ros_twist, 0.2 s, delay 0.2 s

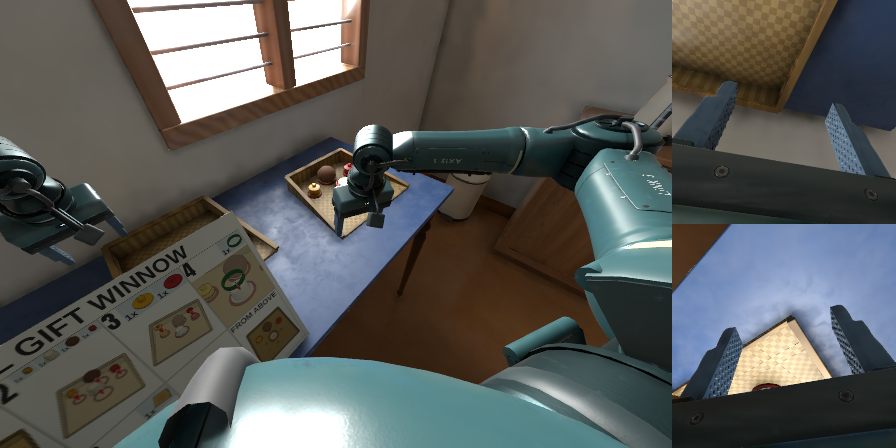R 457 -217 133, 17 0 -99, 1 100 0, 76. L 546 279 184, 31 15 -94, -47 88 -1, 76. Base. Camera 105 -30 537, 66 -26 -71, -37 -93 0

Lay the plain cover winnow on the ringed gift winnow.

right_twist: {linear: {x: 0.000, y: 0.000, z: 0.000}, angular: {x: 0.00, y: 0.00, z: 0.00}}
right_gripper: {position: 0.076}
left_twist: {linear: {x: 0.000, y: 0.000, z: 0.000}, angular: {x: 0.00, y: 0.00, z: 0.00}}
left_gripper: {position: 0.076}
cmd_vel: {linear: {x: -0.029, y: 0.070}, angular: {z: -0.07}}
